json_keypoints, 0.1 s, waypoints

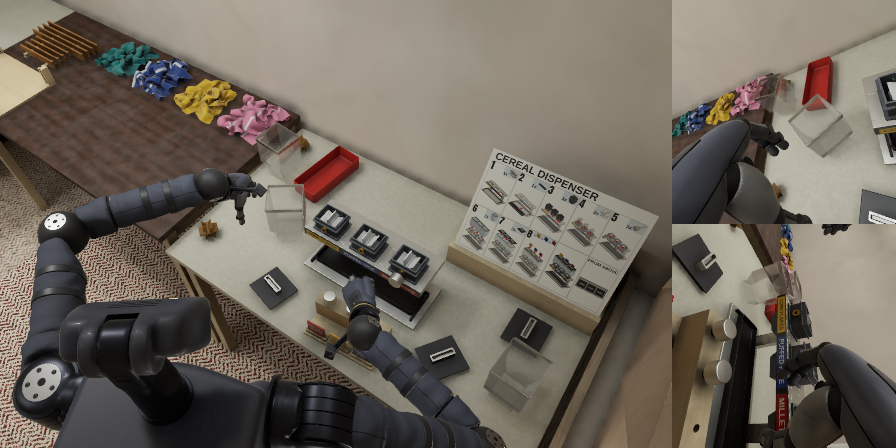R 471 -261 196, 48 -34 -81, 77 61 19, 58, tips 15 11 125, 23 83 126, 7 83 125, -10 40 66, -21 39 59. L 651 69 308, 0 1 -100, -100 3 0, 77, tips 15 -1 124, 24 -92 126, 6 -93 126, -10 -40 66, -22 -39 59. Base. Camera -195 -320 1337, 61 11 -78, 12 -99 -5
{"right": {"points": [413.9, -220.1, 293.0, 441.3, -284.9, 188.3, 500.7, -237.4, 203.2], "thumb": [14.8, 10.7, 124.6], "index": [23.5, 83.3, 125.6], "middle": [6.7, 83.3, 125.3], "ring": [-9.8, 39.9, 65.9], "little": [-21.1, 39.5, 59.0]}, "left": {"points": [650.3, 68.5, 428.0, 602.6, 70.8, 307.8, 699.1, 67.5, 308.2], "thumb": [14.9, -1.0, 124.5], "index": [23.7, -92.2, 125.6], "middle": [6.4, -92.9, 125.5], "ring": [-9.7, -40.1, 65.7], "little": [-21.5, -39.3, 59.4]}, "base": [0.0, 0.0, 0.000]}

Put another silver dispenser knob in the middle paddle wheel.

{"right": {"points": [432.3, -225.1, 305.3, 442.9, -271.7, 188.7, 507.9, -233.4, 204.7], "thumb": [14.8, 10.6, 124.6], "index": [23.5, 82.8, 125.6], "middle": [6.6, 83.5, 125.3], "ring": [-9.9, 39.8, 65.8], "little": [-20.8, 39.5, 59.1]}, "left": {"points": [650.4, 68.2, 428.2, 602.6, 70.5, 308.0, 699.1, 67.2, 308.4], "thumb": [14.9, -1.1, 124.5], "index": [23.8, -92.0, 125.6], "middle": [6.4, -92.7, 125.5], "ring": [-9.8, -40.7, 64.9], "little": [-21.3, -39.2, 58.8]}, "base": [0.0, 0.0, 0.001]}
